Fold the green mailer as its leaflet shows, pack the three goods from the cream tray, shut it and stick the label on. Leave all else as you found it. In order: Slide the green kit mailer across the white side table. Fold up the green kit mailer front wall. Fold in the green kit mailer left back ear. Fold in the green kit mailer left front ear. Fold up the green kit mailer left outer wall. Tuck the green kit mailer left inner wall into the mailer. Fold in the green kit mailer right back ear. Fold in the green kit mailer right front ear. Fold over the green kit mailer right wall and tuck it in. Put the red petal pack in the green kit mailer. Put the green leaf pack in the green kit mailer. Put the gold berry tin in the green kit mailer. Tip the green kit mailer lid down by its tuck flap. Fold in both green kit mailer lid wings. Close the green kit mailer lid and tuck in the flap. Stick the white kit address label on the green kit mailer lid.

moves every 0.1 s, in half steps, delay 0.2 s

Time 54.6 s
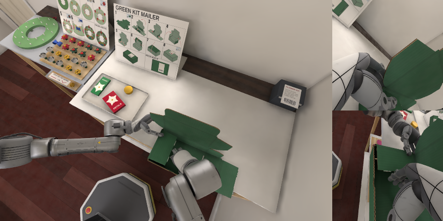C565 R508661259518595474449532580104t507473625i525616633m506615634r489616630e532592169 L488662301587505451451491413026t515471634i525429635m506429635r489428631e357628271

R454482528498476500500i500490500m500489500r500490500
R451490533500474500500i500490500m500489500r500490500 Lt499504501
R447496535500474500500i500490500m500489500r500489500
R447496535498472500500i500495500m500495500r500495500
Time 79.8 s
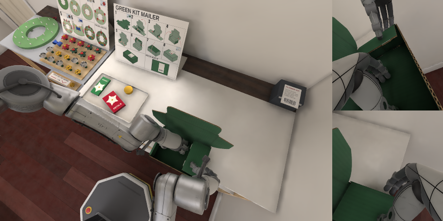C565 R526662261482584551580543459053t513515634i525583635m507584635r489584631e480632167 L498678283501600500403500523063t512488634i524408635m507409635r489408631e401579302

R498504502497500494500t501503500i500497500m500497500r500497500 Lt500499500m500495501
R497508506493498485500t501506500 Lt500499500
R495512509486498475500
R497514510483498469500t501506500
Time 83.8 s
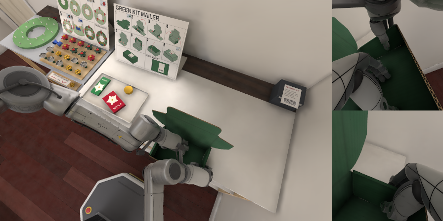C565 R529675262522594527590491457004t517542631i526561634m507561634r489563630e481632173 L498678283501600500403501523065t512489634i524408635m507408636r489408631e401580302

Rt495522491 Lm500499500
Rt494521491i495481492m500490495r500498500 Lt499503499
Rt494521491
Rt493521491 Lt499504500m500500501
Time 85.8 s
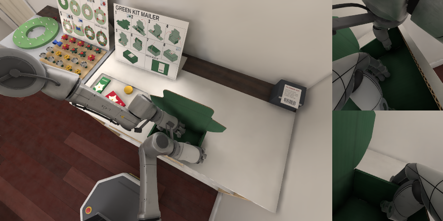C565 R526675281533592521587479456003t517542631i525562635m507561634r488561630e478632195 L495677303502600499403502525074t511494634i525404635m507404635r489404631e408565304

Rt491520491i497481491
Rt491520491
Rt491520492 L493498495
Rt491520492
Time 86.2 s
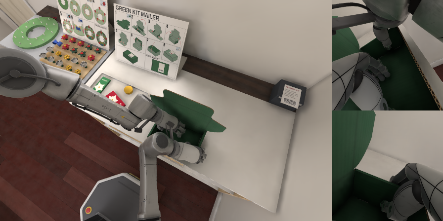C565 R526675281533592521587479456003t517542631i525562635m507561634r488561630e478632195 L495677303501600500403501525074t511494634i525404635m507404635r489404631e409565304

Rt491520492
Rt491520492r501496498 L494498499
Rt491520492
Rt496517494i497483493m499491496
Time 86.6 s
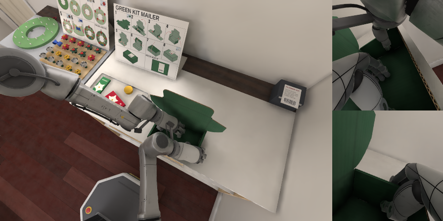C565 R526675281533592521587479456003t517542631i525562635m507561634r489561630e478632195 L495677303501600500403501525074t511494634i525404635m507404635r489404631e408565304

Rt496508497i499492497m500496498r500498499
Rt500499500i499500500m501500500r499500500
Ri500501500m500501500r499501500
Rt500499500
Ri500500499m499501500r500501500
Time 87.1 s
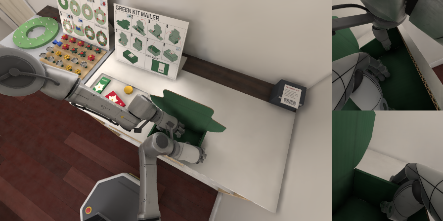C565 R526675281533592521587479456006t517541631i525563635m507563635r489562630e478632195 L494677303501600500403501525074t511494634i525404635m507404635r489404631e407565304

Rt500498500i500501500m500502500r500502500
Rt499494501i500506500m500507500r500507500
Rt498489502i499508500m500507500r500508501
Rt498491502i499506500
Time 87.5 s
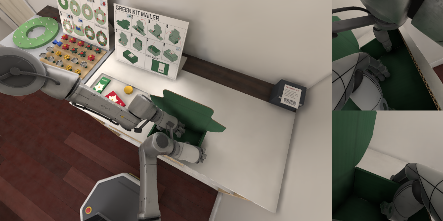C565 R525676282533592521587479456010t517539631i526565635m507565635r489564630e478632195 L494677303501600500403501525074t511494634i525404635m507404635r489404631e407565305

Rt499495502r500503501
R503468506507500507500t500499501e514494503
R510428517518500518500e522492502
R512408523522500522500e521492508
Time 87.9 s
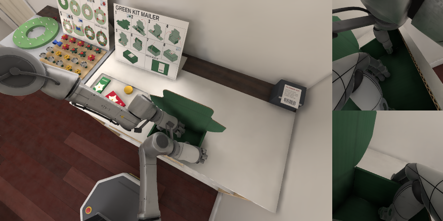C565 R525675282532592522587480456026t515529634i525572635m507571635r488572631e478632195 L494677303501600500403501525074t511494634i525404635m507404635r489404631e407565305

R506412524520498522500m500501500e514492517
R492442523513498515500
R476480518
R475508510
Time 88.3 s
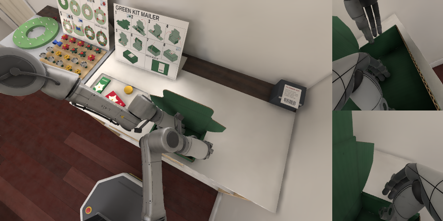C565 R527657287517592536589501455026t515530634i525572635m507572635r488572631e482630195 L494677303501600500403501525074t511494634i525404635m507404635r489404631e407565305

R488520503
R496520500
hold
R504498498
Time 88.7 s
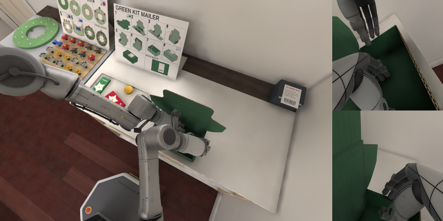C565 R524657289517592536589501455026t515530634i525572635m507572635r490572630e480630197 L494677303501600500403501525074t511494634i525404635m507404635r489404631e407565305

R513472493 L498496500
R538450480r499501501e531490491 L494466499
R563440464504500500500t500498500i500501500m500502500r500502500e548486480 L488424495
R558440459510494499500t499495500i500505500m500505500r500505500e543490462 L481398492e456440550
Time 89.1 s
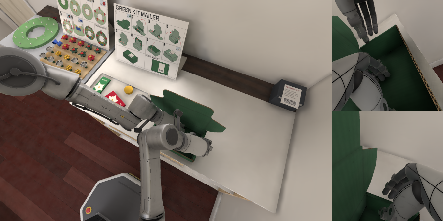C565 R528653288516592536589502455026t515530634i525572635m507572635r488572631e483630197 L494674303501600500403501525074t511494634i525404635m507404635r489404631e406564306

R537440463520486498500t499492500i500508500m500508500r500508500e531496443 L479394492500498500500r500499500
R513440469530478495500t498490500i500510500m500510500r500510500e519500424 L475408490500490500500t499504500i500496500m500496500r500496500
R494440474538472495500e508502411 L471428491500482502500t499507500i500492500m500493500r500492500
R486440477542470494500e501500403 L465442493502474502500t499509500i500490500m500491500r500491500
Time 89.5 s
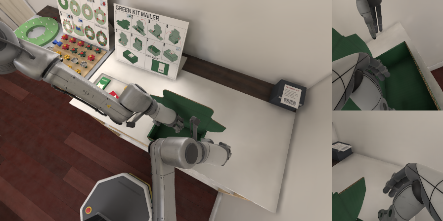C565 R537641281514587547592505462039t514523634i525578635m507579635r488579632e489628189 L492655303502600501403501523074t511494634i525404635m507404635r489404631e397556315

R484440477544468494500e499496402 L461448495502468502500i500494500
R484440477544468494500e499492402 L462452497504464502500r500497500
R484440477544468496500e497486406 L462454497504464502500
R486440477544468496500e496482410 L461456495504464502500
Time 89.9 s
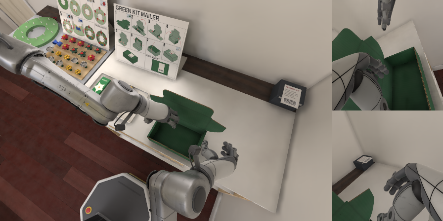C565 R534626277502566575599509490050t513518634i525584635m507584635r488584631e490628163 L484642302500600504400500499093t510504634i525394635m507394635r489394631e380557323

R486440479544468494500e494478416 L461456495504464504500
R486442479546468494500e497476426 L461456495504464504500
R486442481544468496500 L461454495504466504500
R491458485532478497500 L461456495506466503500
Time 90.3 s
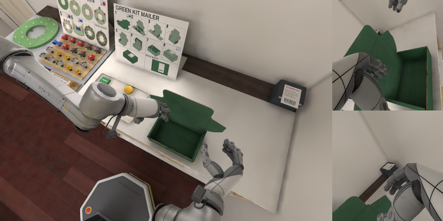C565 R531614274486544589599505513050t513518634i525584635m507584635r488584631e489624148 L477633302498600506403500475093t510504634i525394635m507394635r489394631e375557325

L463456495506464503500e502476504
L472470497504474504500
L486486499
L494498499500498502500
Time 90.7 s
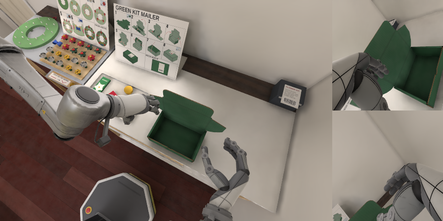C565 R529607271475528593597499526050t513518634i525584635m507584635r488584631e489620139 L470623302495599509413501451093t510504634i525394635m507394635r489394631e372554326

hold
hold
hold
R496496498
R496496496 L498500500
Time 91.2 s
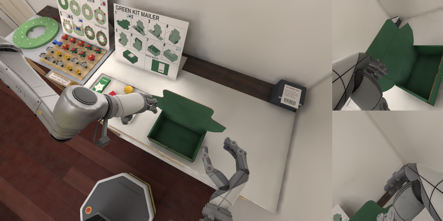C565 R529607272476528593597499526050t513518634i525584635m507584635r488584631e489621139 L469623302494599509414500450093t510504634i525394635m507394635r489394631e373553326

R496498498
R496498498
hold
hold
Le498514498
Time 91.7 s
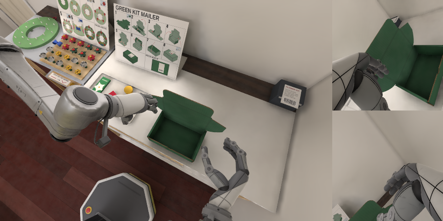C565 R529607271476528593597499526050t513518634i525584635m507584635r488584631e489621139 L469623302494599509414500450093t510504634i525394635m507394635r489394631e373553326

L498498498e487560491
Le478602480
Le479618468
Le484620457
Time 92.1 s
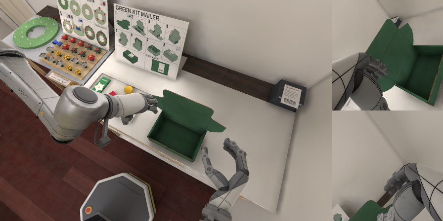C565 R529607271476528593597499526050t513518634i525584635m507584635r488584631e489621139 L469623302494599509414499450093t510504634i525394635m507394635r489394631e372558326

Le491620447
Le498616438
Le505610427
Le513602419
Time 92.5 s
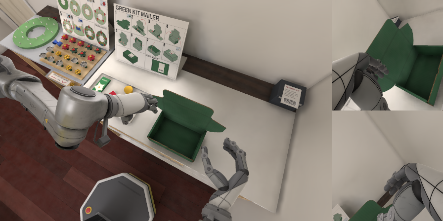C565 R529607271476528593597499526050t513518634i525584635m507584635r488584631e489621139 L469623302494599509414499450093t510504634i525394635m507394635r489394631e368583317

L498498500e520594412
Le527584405
L496500498e530568411
Le519536446
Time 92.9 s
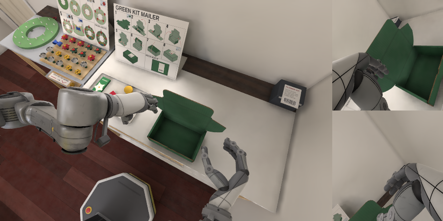C565 R529607271476528593597499526050t513518634i525584635m507584635r488584631e489621139 L469623302494599508414499450093t510504634i525394635m507394635r489394631e371610295

hold
hold
hold
R496502500 L498502498
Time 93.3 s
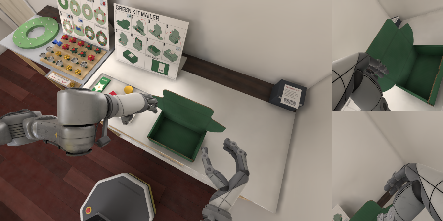C565 R529607271475528593597499526050t513518634i525584635m507584635r488584631e489621139 L469623302494599509414499450093t510504634i525394635m507394635r489394631e373614288

R498512498e502514502 L498512498e504514500
R498526498e504530502 L498526498e504530500
R498540498e502542502 L498540498e502540500
R498550500e496544502 L498550500e498544498
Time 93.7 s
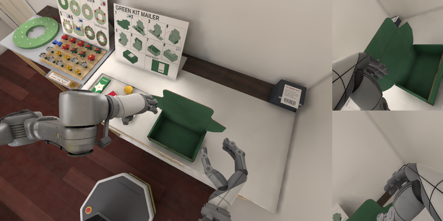C565 R529609271476528593597499526050t513518634i525584635m507584635r488584631e489622139 L469625302494599509414499450093t510504634i525394635m507394635r489394631e373615288

R496550500e496544500 L496550500e498544498
R496540498e500542502 L496540498e500540500
R498536496e502540502 L496536498e502538502
R498536498e504540502 L498536498e502538502
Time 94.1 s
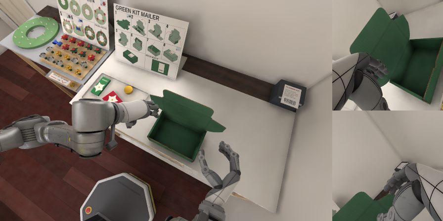C565 R529620272475528593597499526050t513518634i525584635m507584635r488584631e488631139 L469636302494599509414499450093t510504634i525394635m507394635r489394631e373625288

R498538500e504540502 L498538500e502540502
R498538500e502542502 L498540500e502540502
R496538498e500542502 L496538500e502540502
R496534498e504540502 L496534498e504538502
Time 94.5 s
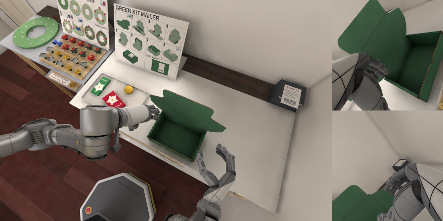C565 R529628271475528593597499526050t513518634i525584635m507584635r488584631e488640139 L469644302494599509414500450093t510504634i525394635m507394635r489394631e373634288

R496524498e510534501 L498522498e508534503
Re508518503 L498510498e506516503
hold
hold
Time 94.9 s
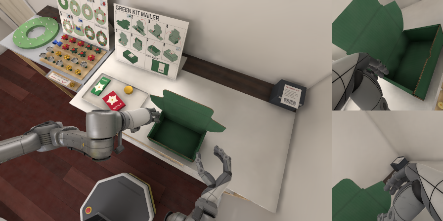C565 R529635271476528593597499526050t513518634i525584635m507584635r488584631e489648139 L469651302494599509414500450093t510504634i525394635m507394635r489394631e373642288

L496500498
hold
B500499500
B500491501
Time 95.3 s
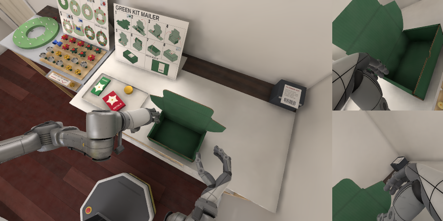C565 R529635271476528593597499526050t513518634i525584635m507584635r488584631e489649139 L469651302494599509414500450093t510504634i525394635m507394635r489394631e373642288

B501478501
B501464502
B501455502
B501453502
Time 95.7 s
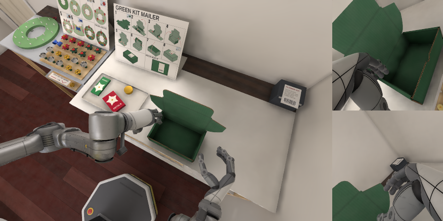C565 R533634270476528593597499526050t513518634i525584635m507584635r488584631e493649137 L473651300495599509414500449093t510504634i525394635m507394635r489394631e377642286

B502458502
B501469502
R488494505 B500485501
hold
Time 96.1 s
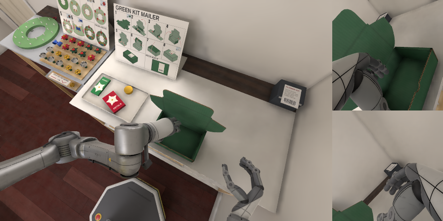C565 R552635261475527593596500527050t513518634i525584635m507584635r488584631e510649130 L492651291493599510414499449093t510504634i525394635m507394635r489394631e394642278

hold
hold
hold
hold
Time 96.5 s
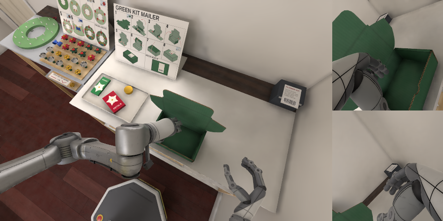C565 R551634262475528593596499527050t513518634i525584635m507584635r488584631e514649129 L491651291494599509414500449093t510504634i525394635m507394635r489394631e396643277

hold
hold
hold
hold
